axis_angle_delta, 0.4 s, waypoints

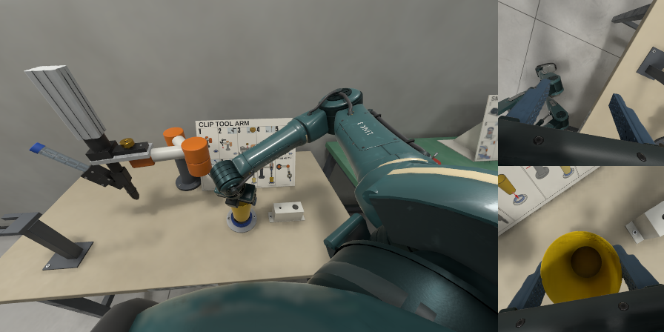R 411 -225 111, 26 -32 -91, -77 -64 1, 80. L 350 380 295, 0 -1 -100, 94 -33 0, 78. Base. Head -34 41. Camera 100 -47 569, 63 -42 -65, -56 -83 0

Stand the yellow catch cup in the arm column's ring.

right position: 0.0 0.0 -0.7; rotation: 0.47 -0.32 0.83 0.5; gripper: 7.5
left position: 0.0 0.0 0.0
base: 0.0 0.0 0.0
head: 0.1 0.0
